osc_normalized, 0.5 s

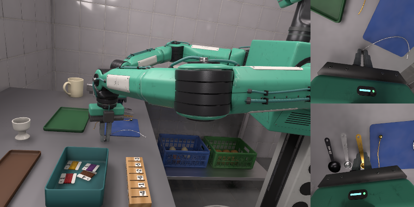R 680 -106 14, -4 -1 -100, -28 96 0, 10. L 683 132 14, 0 0 -100, -90 -43 0, 8. Camera 529 775 376, -1 -95 -31, -99 -4 13

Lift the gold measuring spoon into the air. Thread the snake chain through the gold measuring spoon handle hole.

[-0.004, 0.008, 0.311, -0.017, 0.067, -0.007, 0.85, -0.157, -0.074, 0.301, -0.046, -0.034, 0.027, 0.90]
